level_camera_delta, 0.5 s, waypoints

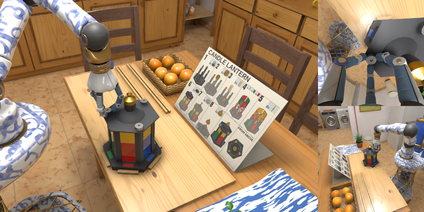R -156 559 700, 3 100 -1, 79 -3 -61, 26, tips 0 -21 146, 18 11 146, -18 9 146. Base. Camera 763, 2 61 79, 100 -3 0

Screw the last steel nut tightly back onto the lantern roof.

R500495500500497499504t500498500i502500500m499502501 B500500500
